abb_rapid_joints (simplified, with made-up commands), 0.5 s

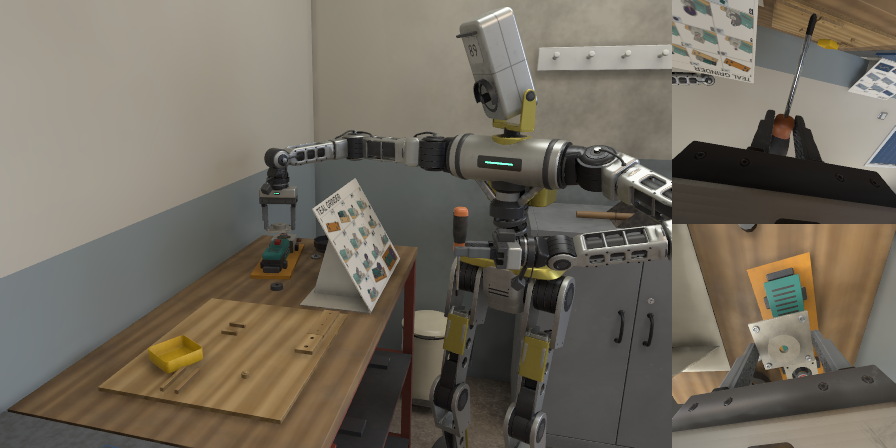R joints 93 96 -95 83 -90 87 -47, 315 -606 135, 0 0 -100, 56 -83 0, 73. L joints 60 63 -90 128 -85 -14 149, 409 46 215, 50 -87 0, 87 50 0, 26. Torso joints 466. Base. Camera 1433 539 584, -74 -61 -27, -63 77 -1
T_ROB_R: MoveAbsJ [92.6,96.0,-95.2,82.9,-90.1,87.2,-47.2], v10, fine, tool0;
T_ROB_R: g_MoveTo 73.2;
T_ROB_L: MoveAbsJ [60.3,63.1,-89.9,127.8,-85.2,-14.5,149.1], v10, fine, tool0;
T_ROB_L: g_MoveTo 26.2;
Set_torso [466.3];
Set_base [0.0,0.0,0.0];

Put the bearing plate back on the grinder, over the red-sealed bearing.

T_ROB_R: MoveAbsJ [98.9,105.9,-99.6,73.7,-92.4,88.2,-66.2], v300, fine, tool0;
T_ROB_R: g_MoveTo 63.1;
T_ROB_L: MoveAbsJ [60.2,63.0,-89.9,127.7,-85.6,-14.5,149.4], v10, fine, tool0;
T_ROB_L: g_MoveTo 0.4;
